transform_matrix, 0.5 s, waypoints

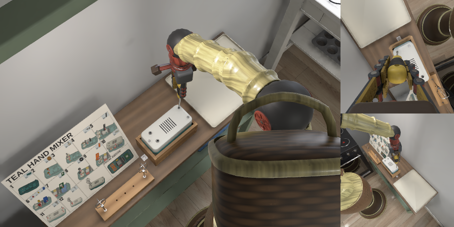R 530 109 292, 1 -1 -100, -100 5 -2, 30. Base. Camera -38 339 1439, 39 -13 -91, -33 -94 -1
matrix: -0.052 -0.999 0.014 0.530 -0.999 0.051 -0.015 0.109 0.014 -0.015 -1.000 0.292; gripper: 0.030
base: 0.000 0.000 0.000

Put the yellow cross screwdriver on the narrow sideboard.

matrix: -0.044 -0.999 0.011 0.532 -0.999 0.044 -0.015 0.111 0.015 -0.012 -1.000 0.317; gripper: 0.021
